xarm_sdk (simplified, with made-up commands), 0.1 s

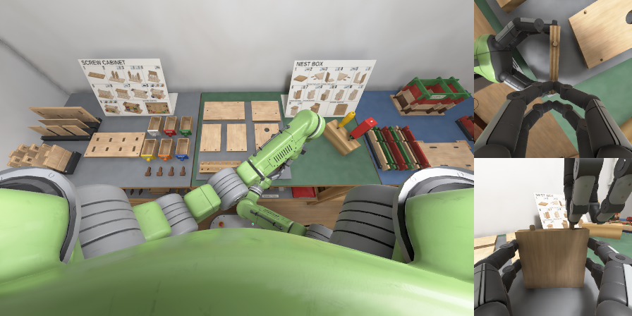R 403 -167 82, 87 -49 0, -49 -87 -1, 102, tips 18 -59 147, 18 59 147, -18 59 147, -18 -59 147. L 386 -215 143, 1 0 -100, 87 -49 1, 0, tips 18 5 145, 18 -5 146, -18 -6 146, -18 6 146. Base. Head 0 65. Camera 91 -1 787, 42 0 -91, 0 -100 0
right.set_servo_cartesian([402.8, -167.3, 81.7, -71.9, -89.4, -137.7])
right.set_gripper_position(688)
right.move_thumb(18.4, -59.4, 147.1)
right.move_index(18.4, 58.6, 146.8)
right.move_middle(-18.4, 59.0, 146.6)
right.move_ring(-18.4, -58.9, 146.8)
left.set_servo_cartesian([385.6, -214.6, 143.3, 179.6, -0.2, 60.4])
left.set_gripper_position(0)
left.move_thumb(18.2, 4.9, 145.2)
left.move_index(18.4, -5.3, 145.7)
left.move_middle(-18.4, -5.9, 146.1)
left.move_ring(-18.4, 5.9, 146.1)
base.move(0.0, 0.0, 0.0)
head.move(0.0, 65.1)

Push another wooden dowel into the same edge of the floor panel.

right.set_servo_cartesian([402.4, -167.1, 82.2, -60.4, -89.4, -149.2])
right.set_gripper_position(588)
right.move_thumb(18.4, -11.8, 140.8)
right.move_index(17.4, -8.4, 129.8)
right.move_middle(-19.4, -9.1, 129.6)
right.move_ring(-19.4, 15.0, 126.8)
left.set_servo_cartesian([385.1, -212.4, 126.8, 179.9, -0.1, 60.3])
left.move_thumb(18.3, 1.1, 143.9)
left.move_index(18.4, 3.4, 142.3)
left.move_middle(-18.4, 1.8, 142.5)
left.move_ring(-18.4, -1.8, 142.5)
base.move(-0.2, -0.2, 0.0)
